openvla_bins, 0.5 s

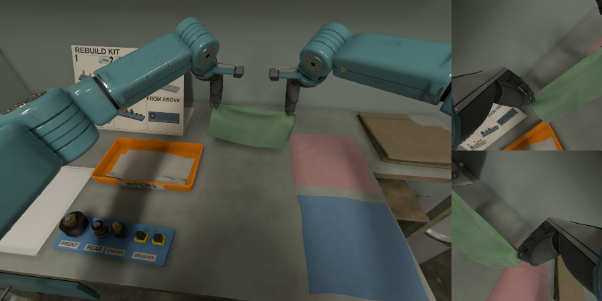R 179 -118 603, 0 71 70, 12 -70 70, 0, tips 15 34 124, 20 46 124, 5 47 124. L -29 -137 621, 0 72 70, -12 69 -71, 0, tips 17 -45 125, 22 -59 125, 4 -47 126. Base. Head 7 45. Camera 540, 0 -71 -70

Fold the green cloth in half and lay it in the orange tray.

128 128 128 128 128 128 0 128 128 128 128 128 128 128 128 128 128 128 128 128 128 128 0 128 128 128 128 128 128 128 128 128 128 139 128 128 128
